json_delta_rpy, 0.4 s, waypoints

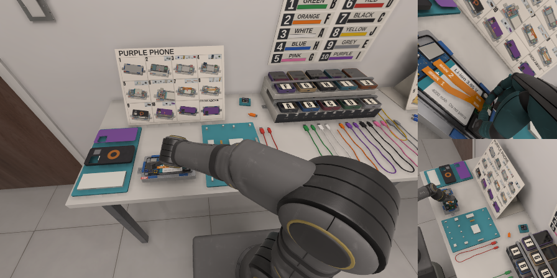R 386 200 34, -2 -6 -100, 100 -7 -2, 5, tips 14 26 90, 15 53 92, 5 36 62. Base. Head -5 48. Camera 18 152 555, 67 -6 -74, -9 -100 0

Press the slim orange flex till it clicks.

{"arm": {"position": {"x": -0.3, "y": -7.1, "z": 6.7}, "thumb": {"thumb_x": 0.1, "thumb_y": 0.7, "thumb_z": 0.0}, "index": {"index_x": 0.0, "index_y": -0.5, "index_z": 0.0}, "middle": {"middle_x": -0.2, "middle_y": 0.1, "middle_z": 0.4}}, "base": {"forward": 0.1, "left": -0.2, "turn_left": 0.0}, "head": {"pan": -0.1, "tilt": 0.0}}
